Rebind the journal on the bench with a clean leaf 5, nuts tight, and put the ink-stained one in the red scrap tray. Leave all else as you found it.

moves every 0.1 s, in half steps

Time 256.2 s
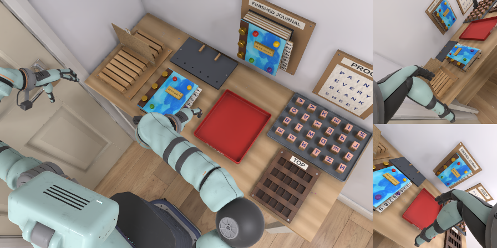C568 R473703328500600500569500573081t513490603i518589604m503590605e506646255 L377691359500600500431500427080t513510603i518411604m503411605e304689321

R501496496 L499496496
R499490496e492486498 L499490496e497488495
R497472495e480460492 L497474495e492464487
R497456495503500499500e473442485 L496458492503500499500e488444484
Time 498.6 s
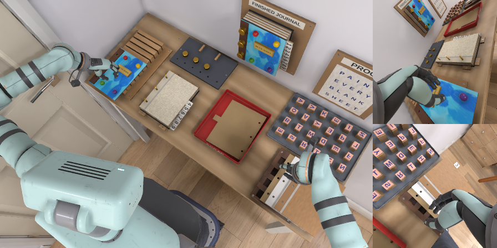C568 R550731296448574542559567454021t512523604i520556605m505556605e563675217 L398728391500600500408500461020t513477604i520444605m505444605e325673333

R570496430499502502500
R570496430
R570498432
R572504432500500500500
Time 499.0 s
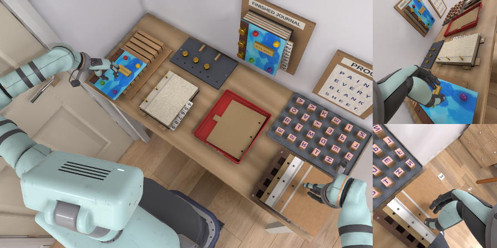C568 R566731281447574542558567454021t512523604i520556605m505556605e559667203 L398728391500600500408500461020t513477604i520444605m505444605e325673333

R571514434502500501500
R569528440502500501500
R565540445501500503500
R557540453501500503500
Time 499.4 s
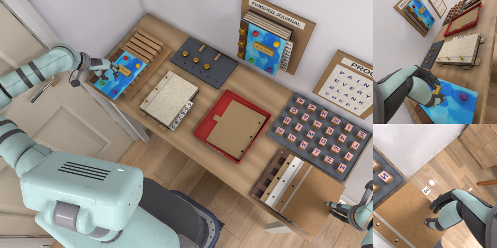C568 R581739268446572543556569455021t512523604i520556605m505556605e556665198 L398728391500600500408500461020t513477604i520444605m505444605e325673333

R545532464502500501500
R524518478
hold
hold
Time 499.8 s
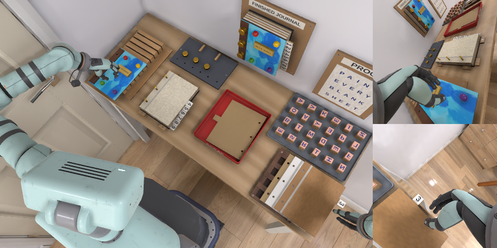C568 R586742265445572543556570456021t512523604i520556605m505556605e557667198 L398727391500600500408499461020t513477604i520444605m505444605e325673333

hold
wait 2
R498498499
R497498501
hold
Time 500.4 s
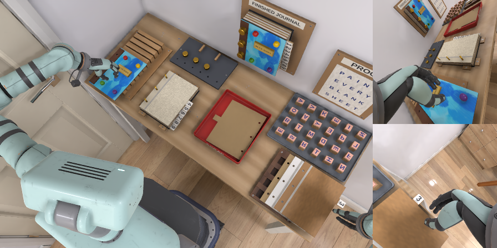C568 R586742265446572543556570455021t512523604i520556605m505556605e557667198 L398728391500600500408499461020t513477604i520444605m505444605e325673333

hold
hold
R498516499
R498532499
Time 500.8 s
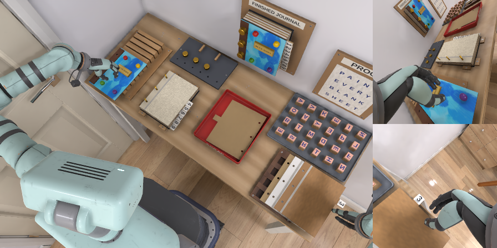C568 R585745265445572543556570456021t512523604i520556605m505556605e557668198 L398728391500600500408500461020t513477604i520444605m505444605e325673333

R498530499
R496522501
R491510503502500501500
R487502507503500503500
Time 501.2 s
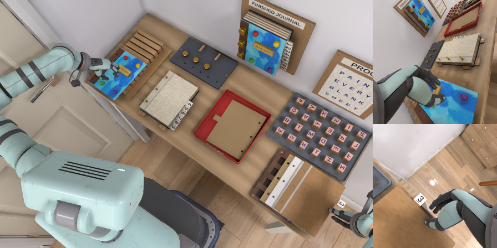C568 R584749266445571544556570456021t512523604i520556605m505556605e558671199 L398728391500600500408499461020t513477604i520444605m505444605e325673333

R478498516506500506500
R470494522509500511500
R481484513513500519500
R496476501519500525500
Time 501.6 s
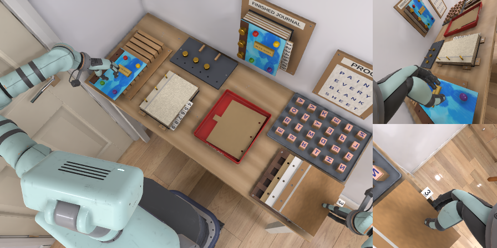C568 R580748270439563548549578461021t512523604i520556605m505556605e558672200 L398728391500600500408499461020t513477604i520444605m505444605e325673333

R502476494523500528500
R504476493523500528500
R504482495523500528500
R504486495523500528500
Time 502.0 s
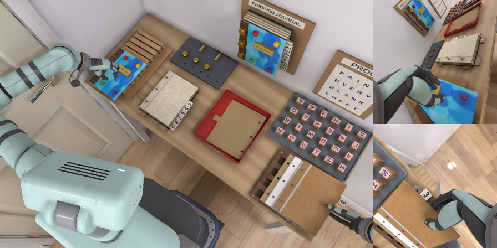C568 R580743269427536558528593477021t512523604i520556605m505556605e558674199 L398728391500600500408500461020t513477604i520444605m505444605e325673333

R504490495523500526500
R503494497520502523500t500502500i500498500m500497500
R501500496512502514500t500505500i500496500m500495500
R499504497i500496500
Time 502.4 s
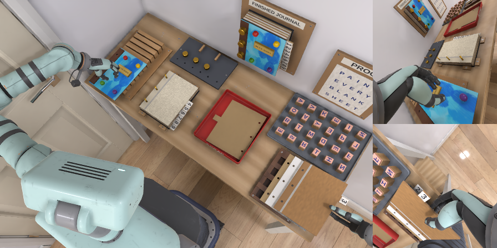C568 R581742269424518562515598489015t513525604i520553605m505553605e559679200 L398728391500600500408499461020t513477604i520444605m505444605e325673333

R499506497t500504500i500496500m500495500
R499506497t500504500i500496500m500495500
Rt500504500i500495500m500495500
Rt500504500i500495500m500494500
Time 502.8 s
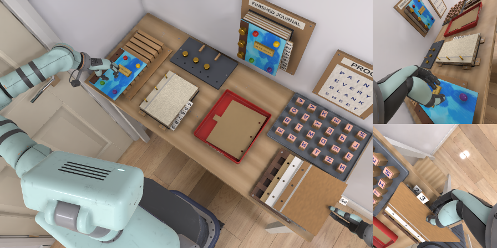C568 R581743269424519562515598488006t513530604i520548605m505548606e559680200 L398728391500600500408499461020t513477604i520444605m505444605e325673333

R499488497505498506500t500504500i500495500m500494500
R499474497509498511500t500505500i500495500m500495499
R500460500508500509500t500501500i500498500m500498499
R498454499505500506500t502518492i498493496m499491494
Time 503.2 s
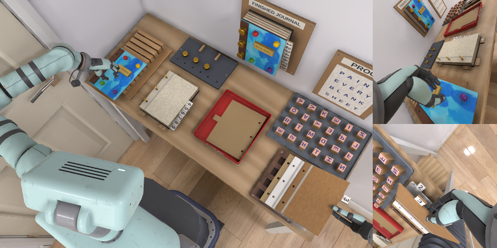C568 R581737269422511562509599493002t513531605i520545606m505545606e559680200 L398728391500600500408499461020t513477604i520444605m505444605e325673333

R497468497t505533481i496486492m498484490
R499486497t507542470i495481488m498479485
Rt506539472i495480489m498480486
Rt506538473m497479486
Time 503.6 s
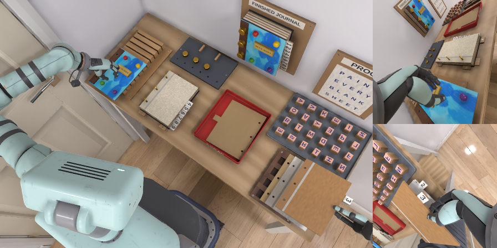C568 R581735268422510562508599494000t513535604i520545605m505544605e559678200 L398728391500600500408499461020t513477604i520444605m505444605e325673333

R492496504
R465484525i495479488
R435472547
R421474557
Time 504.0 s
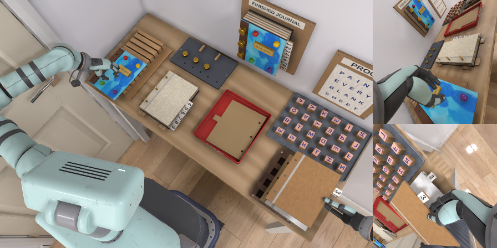C568 R572731276422510562508599494000t514535604i520545605m506544605e558675198 L398727391499600500408499461020t513477604i520444605m505444605e325673333

R418482560
R419488563
R421494563502500501500
R423498564503500499500e509512519
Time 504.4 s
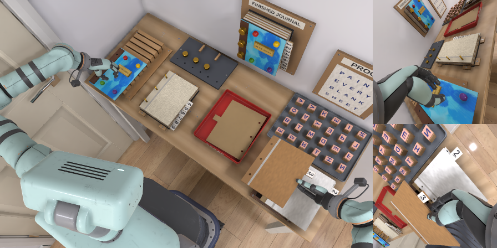C568 R554730290422510562508599494000t514535604i520545605m506544605e558674199 L398728391500600500408499461020t513477604i520444605m505444605e325673333

R423496566503500499500
R421496565
R421498565503500499500
R423498566
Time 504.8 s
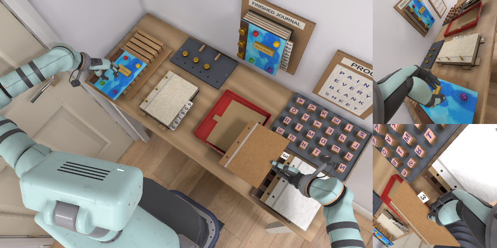C568 R537730305422510562509599495000t514535604i520545605m506544605e561679206 L398728391500600500408499461020t513477604i520444605m505444605e325672333

R425498566503500499500
R425496566
R423496566502500501500
R423498564503498499500
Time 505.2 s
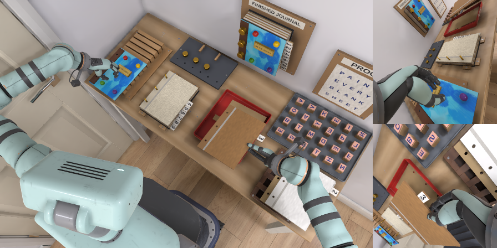C568 R520730320421510561510599497000t514535604i520545605m506544605e563687219 L398728391500600500408499461020t513477604i520444605m505444605e325672333

R425498565t505537474
R425496565e496520585
R425498565502500501500e491516587
R425498565503500499500
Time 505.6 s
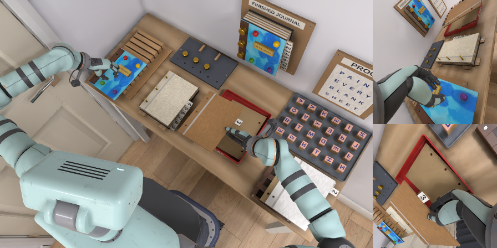C568 R503730335421509560510599498000t514535604i520545605m506544605e562692238 L398728391500600500408499461020t513477604i520444605m505444605e325672333

R425498565
R425498565503500499500
R423498564
R424498562
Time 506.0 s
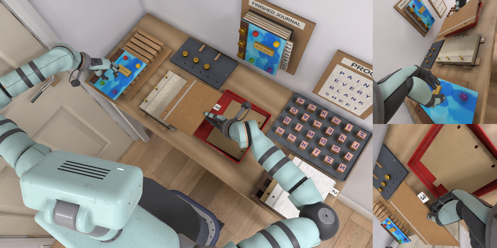C568 R486730350420509560511599499000t513535604i520545605m506544605e556695258 L398728391500600500408499461020t513477604i520444605m505444605e325673333

R426500563503500499500
R425506560
R428514557
R437520547
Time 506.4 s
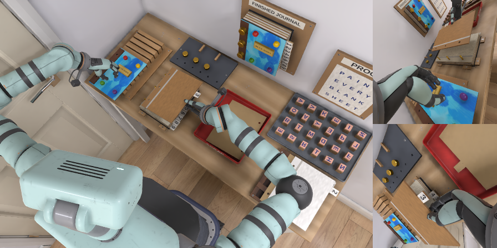C568 R469733363420509559512599500000t513535604i520545605m506544605e544698275 L398728391500600500408499461020t513477604i520444605m505444605e325672333

R451522537
R475512519
hold
hold
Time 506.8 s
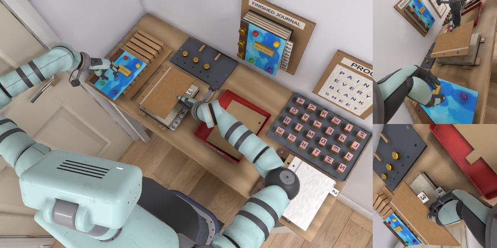C568 R464735367420509560512599500000t513535604i520545605m506544605e538700281 L398728391500600500408500461020t513477604i520444605m505444605e325672333

hold
hold
R501498496
hold
Rt504537475
